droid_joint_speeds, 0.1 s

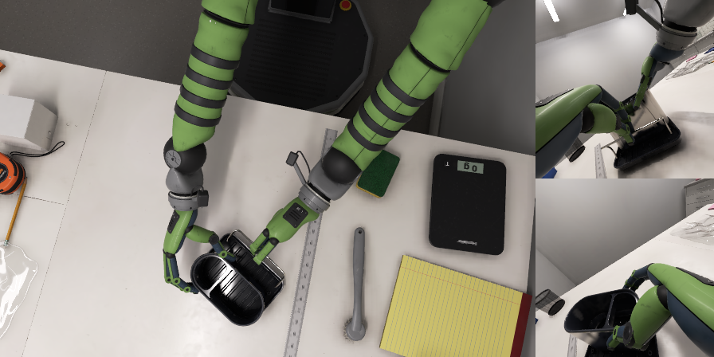R joints -35 75 -52 74 -41 -19 136, 912 -42 107, 48 64 -60, 77 -64 -7, 80, tips 16 -4 144, 24 91 144, 6 92 144. L joints -4 58 0 87 -32 -32 -1, 851 49 87, 52 -27 -81, -70 40 -59, 0, tips 15 -34 146, 23 -48 144, 6 -49 144. Torso joints 524. Camera 883 56 1029, -19 -3 -98, -20 98 1

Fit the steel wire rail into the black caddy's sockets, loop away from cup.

[0.00, 0.00, 0.00, 0.00, 0.00, 0.00, 0.00, 0.45, 0.000, 0.000, 0.000, 0.000, 0.000, 0.000, 0.000, 0.000, 0.000, 0.00, 0.00, 0.00, 0.00, 0.00, 0.00, 0.00, 1.00, 0.000, 0.000, 0.000, 0.000, 0.000, 0.000, 0.000, 0.000, 0.000, 0.000]
